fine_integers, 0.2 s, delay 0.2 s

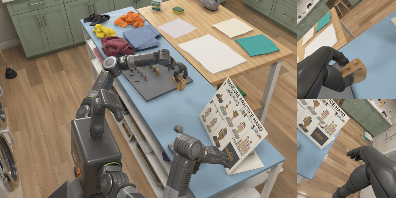R 412 -400 322, 0 0 -100, 100 0 0, 96, tips 15 -12 123, 21 106 124, 4 106 125, -13 107 122, -28 104 102. L 666 294 147, 0 0 -100, -100 -10 0, 22, tips 15 -28 124, 22 -66 125, 6 -66 125, -10 -42 56, -22 -42 51. Base. Camera -13 -940 1296, 26 69 -68, 92 -40 -5
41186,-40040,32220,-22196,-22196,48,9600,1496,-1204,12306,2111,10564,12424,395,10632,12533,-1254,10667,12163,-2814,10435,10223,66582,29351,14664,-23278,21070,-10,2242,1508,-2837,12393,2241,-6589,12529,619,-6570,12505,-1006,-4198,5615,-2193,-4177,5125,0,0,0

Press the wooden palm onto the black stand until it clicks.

41146,-40079,32235,-22198,-22200,44,9600,1492,-1200,12307,2112,10562,12425,393,10631,12533,-1256,10666,12164,-2816,10434,10224,62476,20063,16120,-23095,21317,35,780,2004,-6715,10539,2030,-4454,11727,542,-4624,11619,-1048,-4158,5665,-2128,-4101,5177,2,9,1
